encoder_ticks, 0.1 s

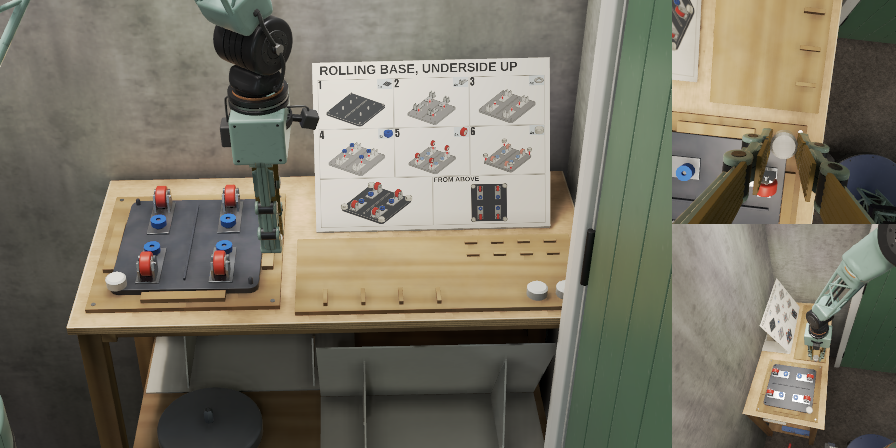R joints 43 35 122 -2 22 50, 494 -444 127, 0 -2 -100, -100 3 0, 32. Torso joints 145. Base. Camera -916 -568 1145, 81 1 -58, 0 -100 -2
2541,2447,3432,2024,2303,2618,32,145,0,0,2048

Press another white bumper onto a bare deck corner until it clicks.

2524,2452,3452,2045,2285,2604,23,145,0,0,2048
